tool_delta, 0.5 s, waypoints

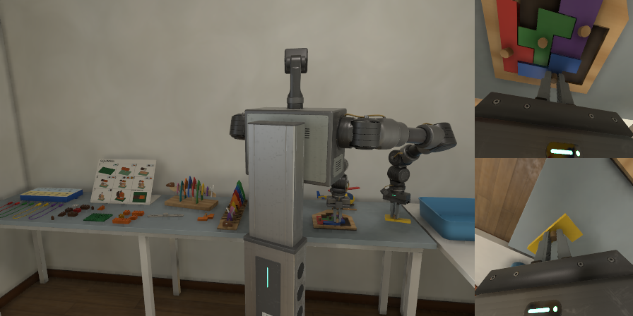R 752 611 1453, 0 100 0, -60 0 80, 13. L 503 666 1545, 0 100 0, 98 0 -19, 13. Base. Camera 1450, 0 21 98, 100 2 0

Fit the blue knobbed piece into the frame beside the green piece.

R500500500500500500487 L499500506500500500488 B500500500
